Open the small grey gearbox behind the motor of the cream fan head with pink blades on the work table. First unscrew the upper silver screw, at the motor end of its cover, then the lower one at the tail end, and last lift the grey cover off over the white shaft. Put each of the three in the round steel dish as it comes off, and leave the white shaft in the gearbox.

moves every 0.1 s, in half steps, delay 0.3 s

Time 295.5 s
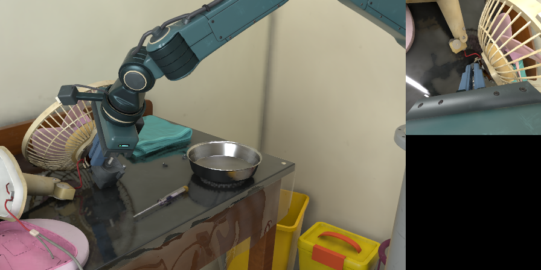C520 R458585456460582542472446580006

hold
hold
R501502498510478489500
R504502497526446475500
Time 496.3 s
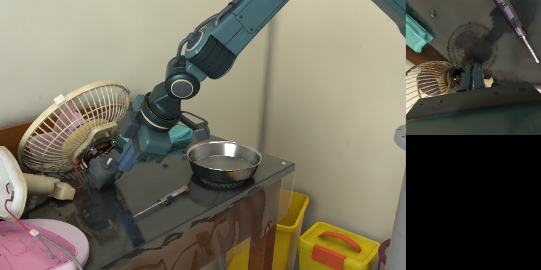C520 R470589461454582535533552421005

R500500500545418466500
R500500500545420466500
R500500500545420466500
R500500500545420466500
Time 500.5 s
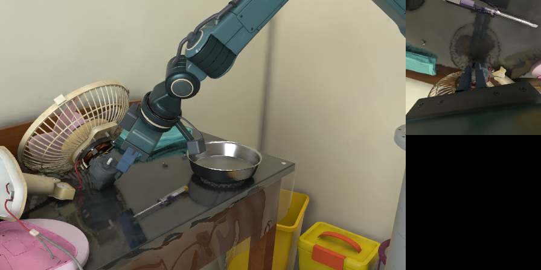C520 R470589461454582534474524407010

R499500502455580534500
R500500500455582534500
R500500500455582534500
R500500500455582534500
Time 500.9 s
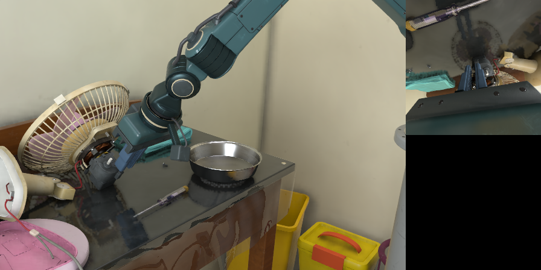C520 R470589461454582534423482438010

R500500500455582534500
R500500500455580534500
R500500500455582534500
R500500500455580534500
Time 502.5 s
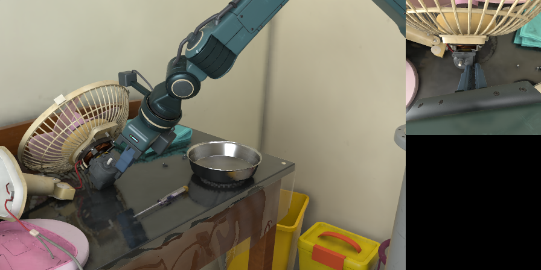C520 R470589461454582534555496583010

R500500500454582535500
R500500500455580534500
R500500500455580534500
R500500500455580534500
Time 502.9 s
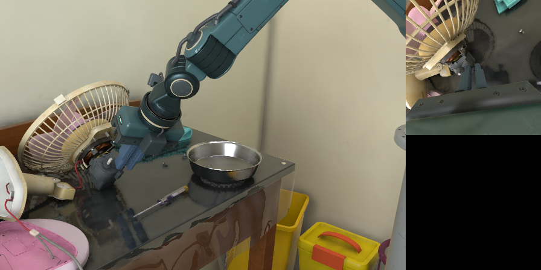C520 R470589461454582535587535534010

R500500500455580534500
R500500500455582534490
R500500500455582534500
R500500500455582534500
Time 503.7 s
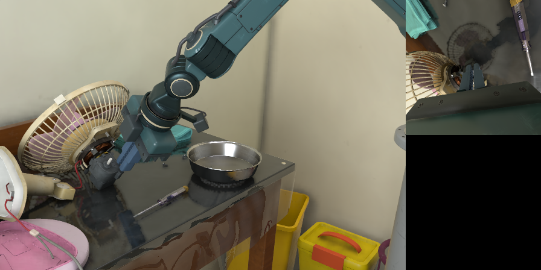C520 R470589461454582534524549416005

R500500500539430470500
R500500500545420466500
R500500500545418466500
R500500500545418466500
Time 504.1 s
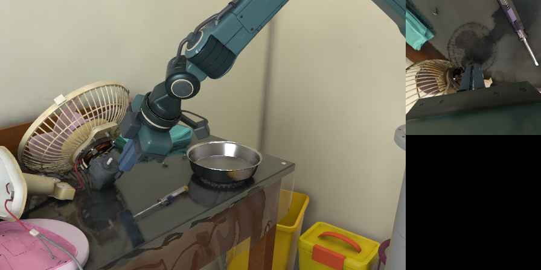C520 R470589461454582534540553426005

R500500500546418465500
R500500500545418466500
R500500500545418466500
R500500500545420466500
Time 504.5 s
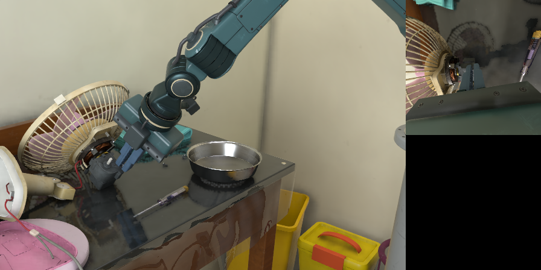C520 R470589461454582534582554481005

R500500500545420466500
R500500500546418465500
R500500500546418465500
R500500500545418466500
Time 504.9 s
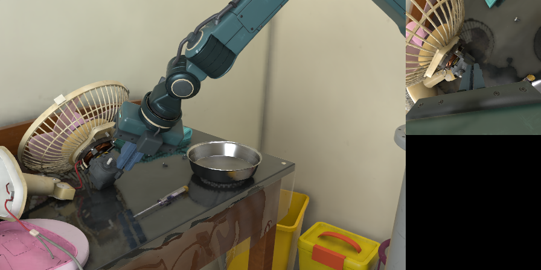C520 R470589461454582534581523553005

R500500500545418466500
R500500500546418465500
R500500500545420466500
R500500500545418466500
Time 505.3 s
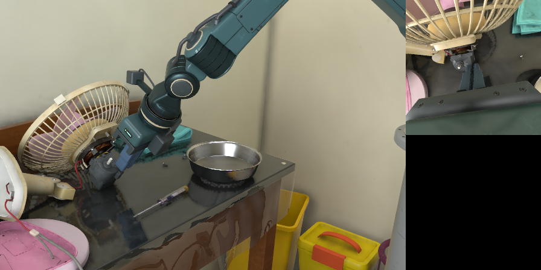C520 R470589461454582534538483591005

R500500500545418466500
R500500500546418465500
R500500500545420466500
R500500500545420466500
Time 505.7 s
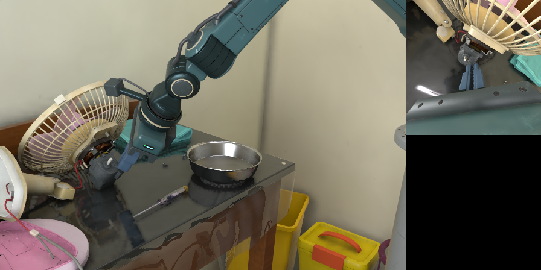C520 R470589461454582534483454587005

R500500500545418466500
R500500500545418466500
R500500500545420466500
R500500500545420466500
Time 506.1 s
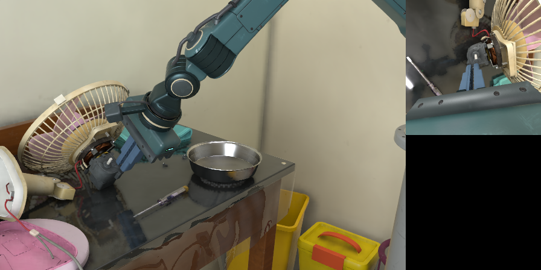C520 R470589461454582534430443544005

R500500500545418466500
R500500500545418466500
R500500500546418465500
R500500500545418466500
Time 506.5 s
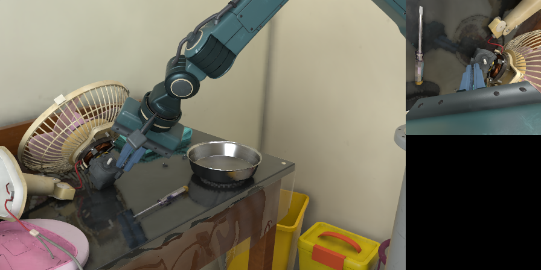C520 R470589461454582534411459479005

R500500500545418466500
R500500500545418466500
R500500500544422468500
R500500500528448478500
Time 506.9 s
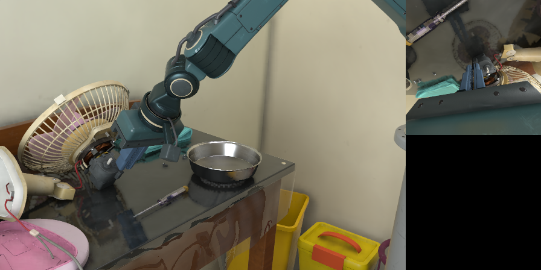C520 R470589461454582534441501419005

R500500500511478490500
hold
hold
R500500500499500502509
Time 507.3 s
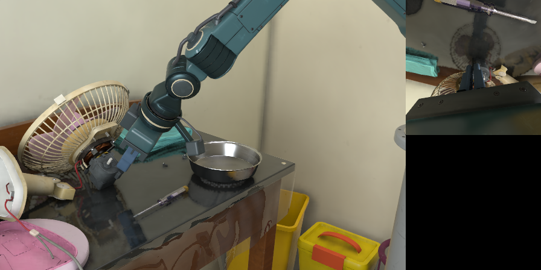C520 R470589461454582534477526406005

R500500500496506503500
R500500500482534514500
R500500500465562525509
R500500500457578533509
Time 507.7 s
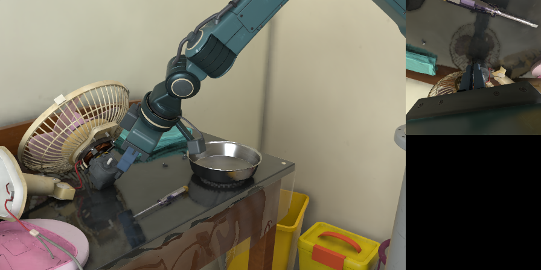C520 R470589461454582534476525406005

R500500500455580534509
R500500500455582534509
R500500500455582534500
R500500500455582534500
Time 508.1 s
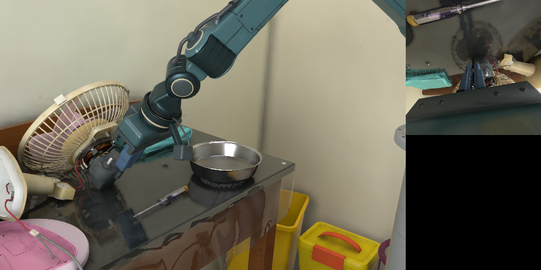C520 R470589461454582534426486434006

R500500500455580534500
R500500500455580534500
R500500500455582534500
R500500500455580534500
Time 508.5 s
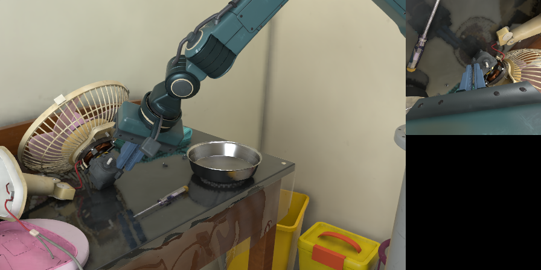C520 R470589461454582534411457485006

R500500500455582534500
R500500500455582534500
R500500500455582534500
R500500500455580534500
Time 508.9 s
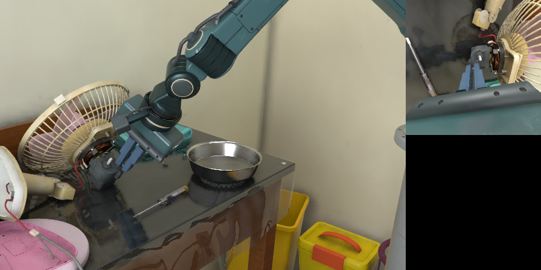C520 R470589461454582534435443550006

R500500500455582534509
R500500500455582534500
R500500500454582535500
R500500500454582535500
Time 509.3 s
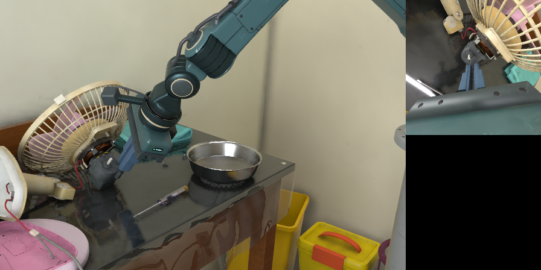C520 R470589461454582534490457590006

R500500500455580534500
R500500500455580534500
R500500500455580534500
R500500500455580534500
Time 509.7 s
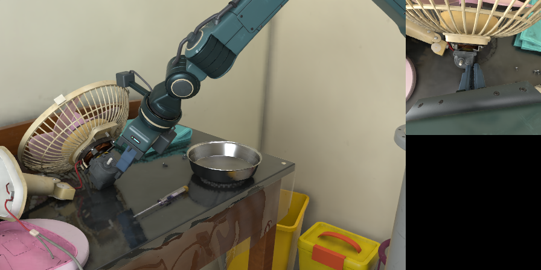C520 R470589461454582534551492586006

R500500500455582534500
R500500500455582534500
R500500500455580534500
R500500500454582535500
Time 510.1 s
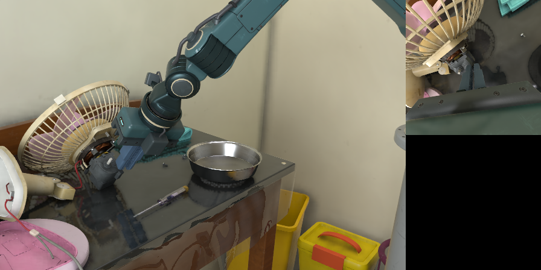C520 R470589461454582534586532539006

R500500500455582534500
R500500500455582534500
R500500500455580534500
R500500500455580534500
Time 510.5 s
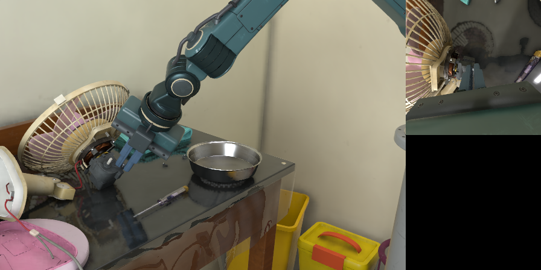C520 R470589461454582534580555474006

R500500500455582534500
R500500500465564527500
R500500500482532514500
hold
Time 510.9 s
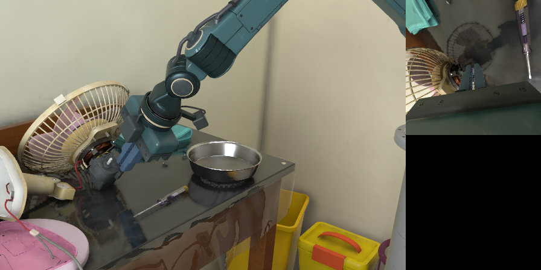C520 R470589461454582534528549418006

hold
R500500500500500500490
R500500500504494497500
R500500500520468487500
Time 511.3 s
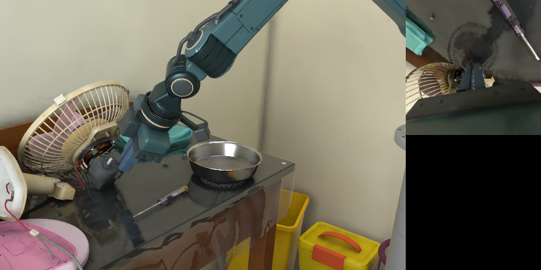C520 R470589461454582534520547414006

R500500500535438475500
R500500500543422467500
R500500500545420466500
R500500500545418466500
R500500500545418466500
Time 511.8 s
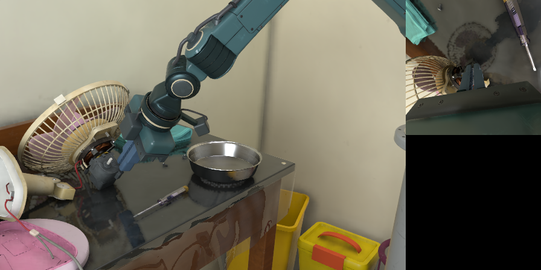C520 R470589461454582534555556438005

R500498500545420466500
R501498498545418466500
R501498498545418466500
R501498498545418466500
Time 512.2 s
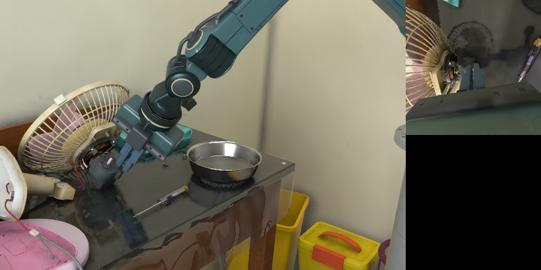C520 R470589461454582534585551492005

R500498500545418466500
R500498500545420466500
R500498500545420466500
R501498498545418466500
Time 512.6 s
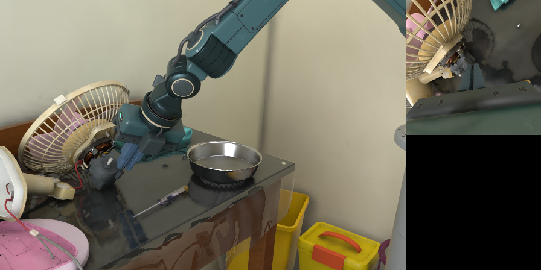C520 R470589461454582534580522555005

R500498500545418466500
R500498500545418466500
R500498500545418466500
R500498500545420466500
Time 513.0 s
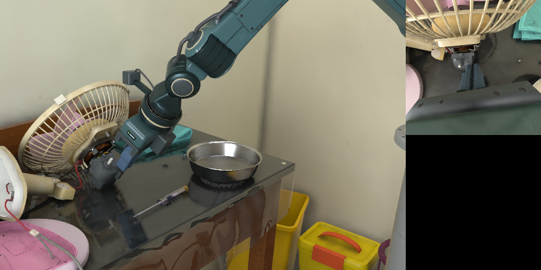C520 R470589461454582534536483591005

R500498500547420467500
R498498499547418467500
R498498499545418466500
R500500500545418466500
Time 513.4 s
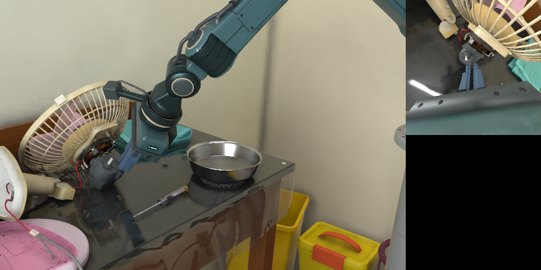C520 R471589461455582534474451583005

R500500500545420466500
R500500500545418466500
R498498499545418466500
R500498500545418466500
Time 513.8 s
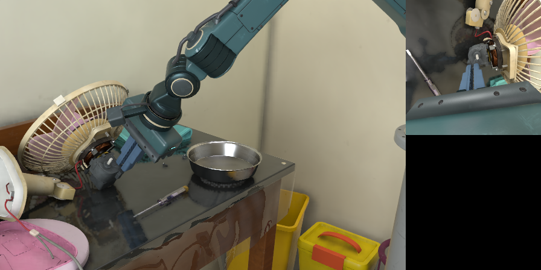C520 R470589461454582534425444535005

R500498500545418466500
R500500500545420466500
R500498500545418466500
R501498498545418466500
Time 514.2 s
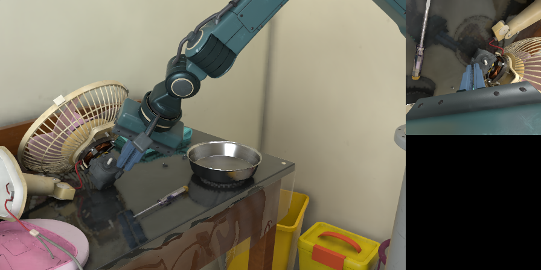C520 R470589461454582534412464469005

R500498500545420466500
R500500500545420466500
R500500500535436473500
R500500500518466486500
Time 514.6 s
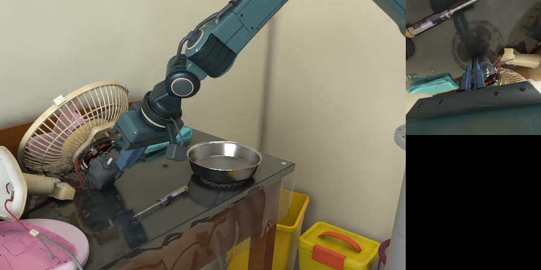C520 R470589461454582534442502419005

hold
R498498499500498500500
hold
hold
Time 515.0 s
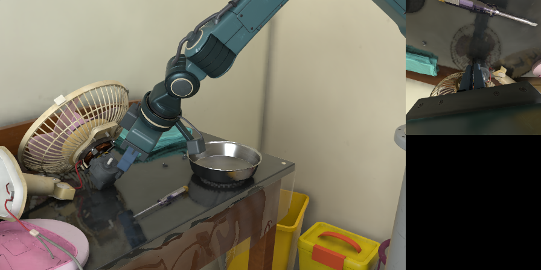C520 R470589461455582534476526406005

R500500500
R500500500502500501509
hold
R501498498489516508500
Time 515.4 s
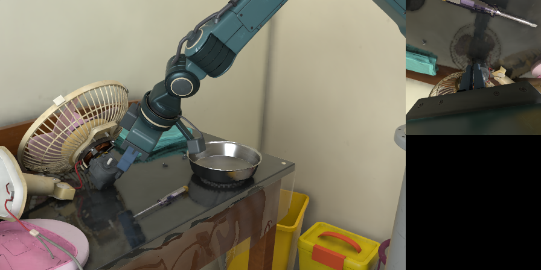C520 R470589461455582534477526406005

R500498500473548520509
R500498500461572530509
R500500500457580535509
R500500500455582534509
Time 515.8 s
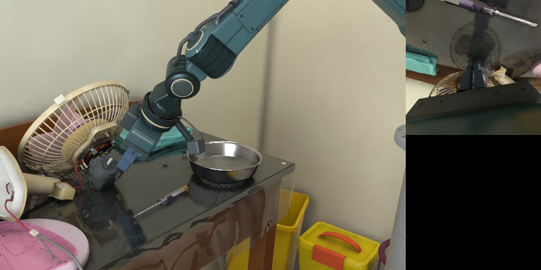C520 R470589461454582534468520407006

R500500500453582533500
R500500500455582534509
R500502500454582535500
R501502498454582535500
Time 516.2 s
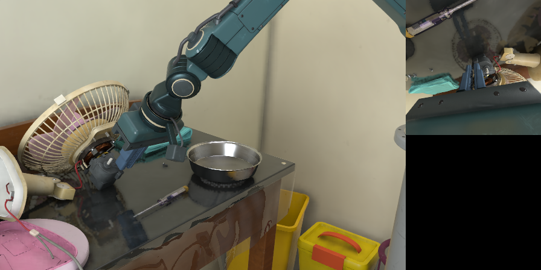C520 R470589461454582534422482440006

R500500500455582534500
R500500500455580534500
R500500500455580534500
R500500500455580534509
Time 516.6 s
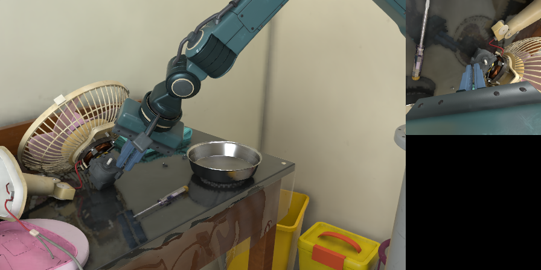C520 R470589461454582534413450502006

R500500500455582534500
R499500502454582535500
R499500502455582534500
R499500502455580534500
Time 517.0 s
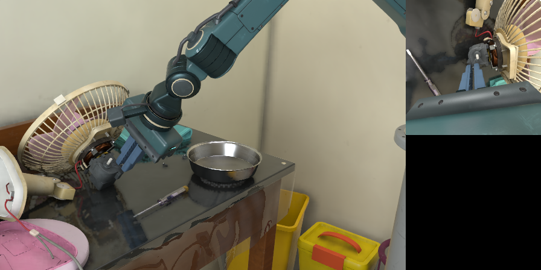C520 R470589461454582534446444563006

R500500500455582534500
R500500500454582535500
R500500500455582534500
R500500500455580534500
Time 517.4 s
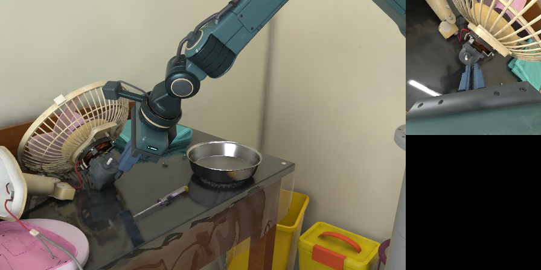C520 R470589461454582534505464593006

R500500500455580534500
R500500500455582534500
R500500500455580534500
R500502500455582534500
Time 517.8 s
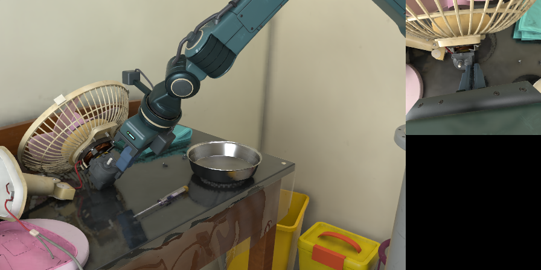C520 R470589461454582534563503578006

R500502500455582534500
R500500500455582534500
R500500500455580534500
R500500500455580534500
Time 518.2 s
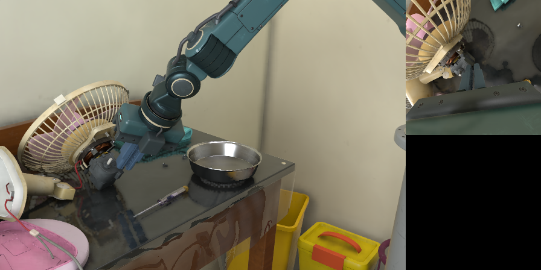C520 R470589461454582534589539524006

R500500500455580534500
R500500500455582534500
R500500500457582535500
R500502500457576533500
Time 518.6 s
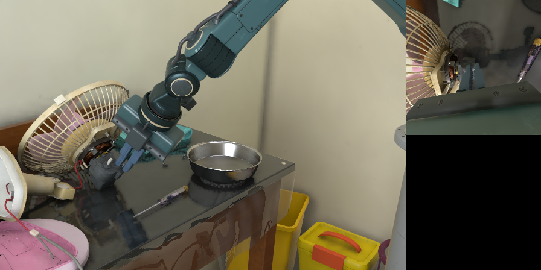C520 R470589461454582534567557452006

R500500500472550522500
hold
hold
hold
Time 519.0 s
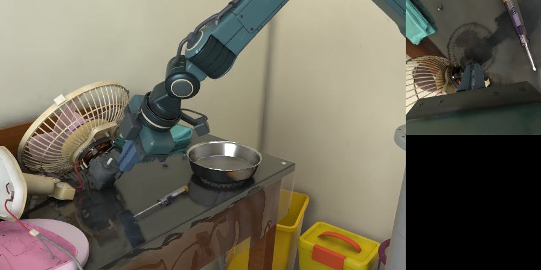C520 R470589461454582534523548416006

R500500500500500500490
R500500500504494497500
R500500500518468486500
R500500500535438475500
R500500500544422468500
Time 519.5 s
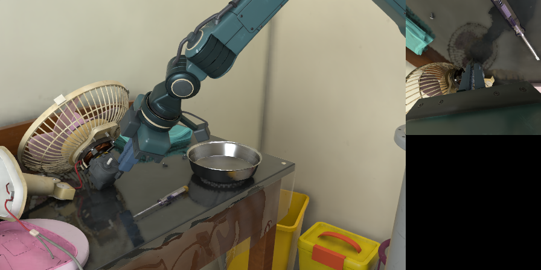C520 R470589461454582534521547414006

R500500500546418465500
R500500500546418465500
R500500500545418466500
R500498500545418466500
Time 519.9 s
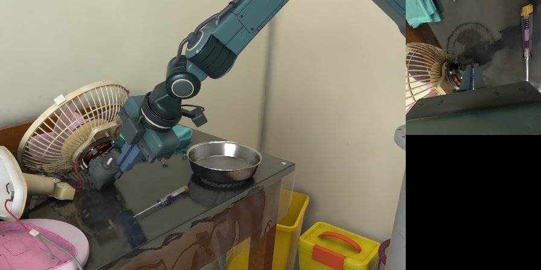C520 R470589461454582534567557452005

R500498500545420466500
R501498498545420466500
R501498498545418466500
R501498498546418465500
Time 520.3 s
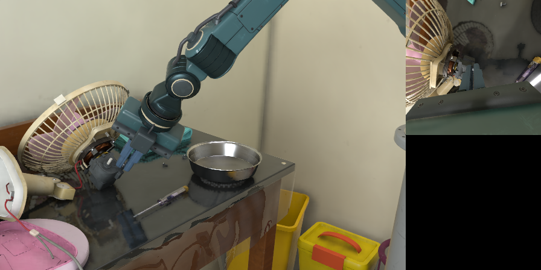C520 R470589461454582534589539525005

R500498500545420466500
R500498500545418466500
R500498500545418466500
R500498500545418466500
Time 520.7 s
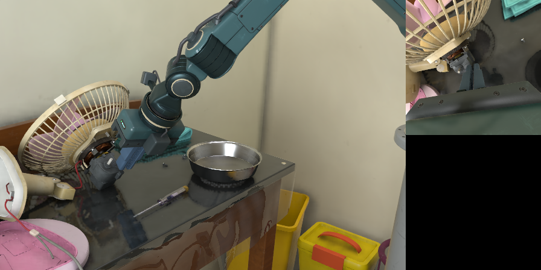C520 R470589461454582534568507573005

R500498500545418466500
R500498500545418466500
R500498500548418465500
R500500500545420466500
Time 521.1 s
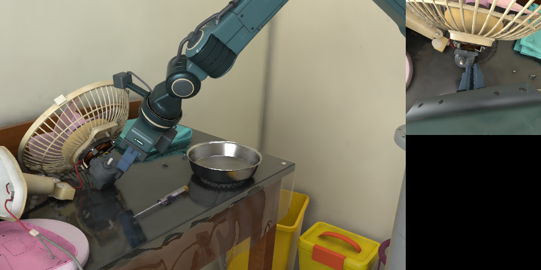C520 R470589461454582534505464593005

R500500500545420466500
R500500500545420466500
R500500500545418466500
R500500500545418466500
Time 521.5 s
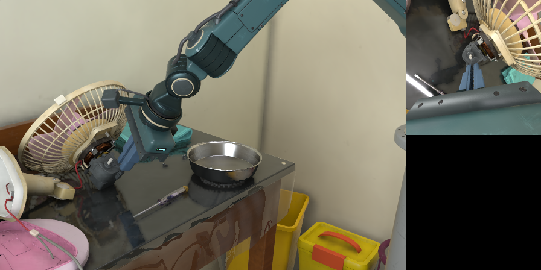C520 R470589461454582534453445569005

R500500500545418466500
R500500500545418466500
R500500500545418466500
R500500500545418466500
